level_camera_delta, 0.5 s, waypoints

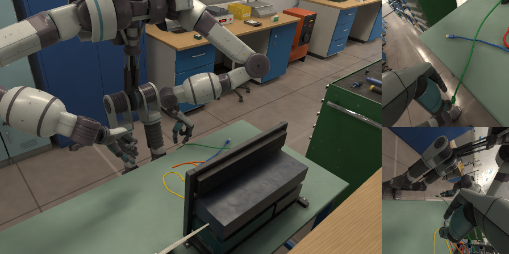R -194 782 926, 57 82 -6, 16 -4 99, 12, tips 21 35 153, 23 81 155, 9 54 93. L -16 964 1277, -21 96 -21, -87 -28 -41, 13, tips 21 -35 153, 23 -81 155, 8 -54 93. Base. Camera 1710, 2 57 82, 100 -4 0

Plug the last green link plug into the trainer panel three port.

R500500501t500499500i500501500m500500500 L496538490496504502499t501501500i500500500m500500500 B500500500
